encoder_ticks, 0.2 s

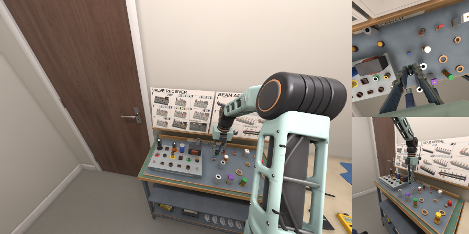R joints 9 32 11 99 -7 49 5, 536 -8 137, 0 0 -100, 0 -100 0, 19. Torso joints 377. Base. Camera 7 151 714, 82 15 -55, 18 -98 0
2149,2415,2168,3174,1964,2611,2105,19,377,0,0,2048

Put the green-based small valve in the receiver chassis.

2088,2400,2174,3188,1966,2612,2171,13,377,0,0,2048
